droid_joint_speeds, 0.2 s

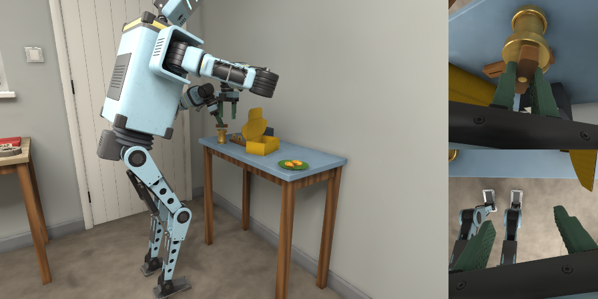R joints 88 44 -77 135 76 -99 74, 324 -160 935, 0 0 -100, 25 -97 0, 71. L joints 57 19 -64 119 31 -94 -144, 393 0 859, 32 -26 -91, 64 77 0, 17. Torso joints 458. Base. Camera -424 -1254 1140, 53 80 -28, 83 -55 0

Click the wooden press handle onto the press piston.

[0.00, 0.00, 0.00, 0.01, 0.00, 0.00, 0.02, 0.35, 0.05, -0.01, 0.03, 0.07, 0.05, -0.08, 0.03, 1.00, 0.000, 0.000, 0.000, 0.00]
